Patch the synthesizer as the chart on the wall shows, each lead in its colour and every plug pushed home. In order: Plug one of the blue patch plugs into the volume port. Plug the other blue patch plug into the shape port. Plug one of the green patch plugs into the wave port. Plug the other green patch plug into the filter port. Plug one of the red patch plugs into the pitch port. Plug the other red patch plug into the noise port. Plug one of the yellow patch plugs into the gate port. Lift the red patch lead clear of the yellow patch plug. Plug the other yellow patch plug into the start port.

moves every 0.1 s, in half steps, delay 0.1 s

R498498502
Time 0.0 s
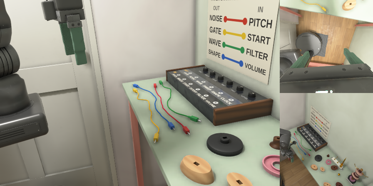C522 R462528377500600500545500411110e395434431

B499495500
B496483500
B492467500
B489454500
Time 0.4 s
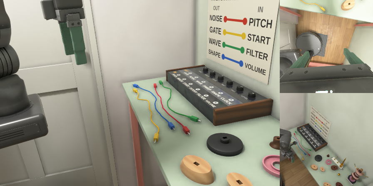C522 R463528371500600500545500411110e396434424

B487450500
B488454500
B491465500
B496481500
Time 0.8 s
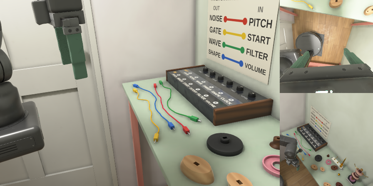C522 R467528350500600500545500411110e401434405

hold
hold
hold
hold
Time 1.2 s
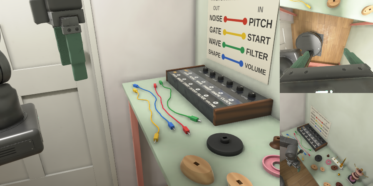C522 R468528350500600500545500411110e400434404

hold
hold
hold
R503500510496496501488
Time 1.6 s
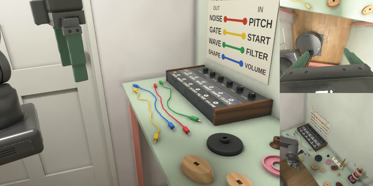C522 R468528350500600500545500411110e401434403

R510502517492492503477
R521502531487484506500
R530504542483478508465
R536506554479474509500
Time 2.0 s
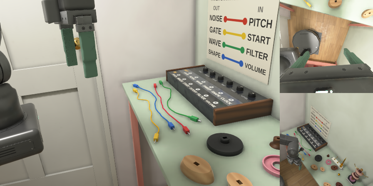C522 R472529355496600491555495416091e402434406

R538506557475472510472
R538506557475470511500
R540506557475470511489
R540506555475470510500
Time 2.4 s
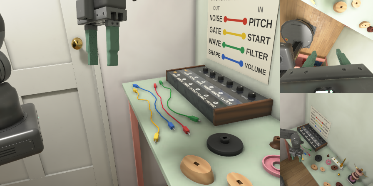C522 R481530367492596472572486432052e407435411

R540506557475470510488
R538508557477472511500
R538508555477472511494
R540506555475470510500
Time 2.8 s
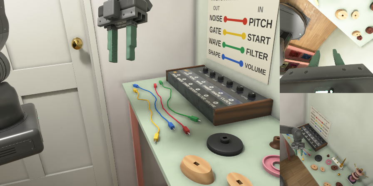C522 R489532379493588454586482452034e413437417

R540506555475470510495
R538506555475470510500
R538508555477470511500
R538506555477470511500
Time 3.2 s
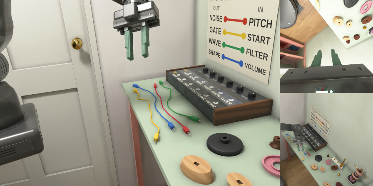C522 R498533391498578437595482476029e421441425

R540506555475472510500
R538506555475472510500
R538508555475470511500
R540506555477470511500
